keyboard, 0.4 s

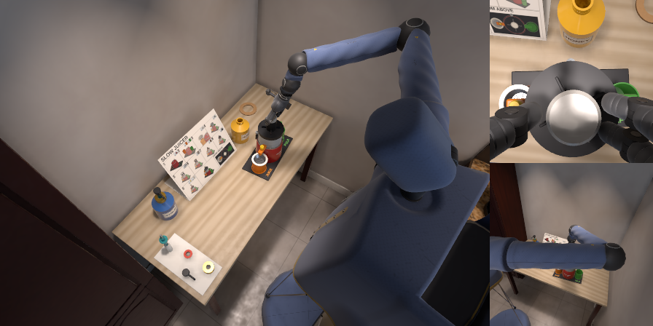R 132 1101 1017, -23 96 15, 55 1 83, 55, tips 0 -39 176, 15 38 178, -15 38 178. Base. Camera 1418, 0 83 56, 100 0 0

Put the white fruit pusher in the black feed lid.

> d3 r44 s12 z26 thumb 0 -14 0 index 0 13 0 middle 0 13 0
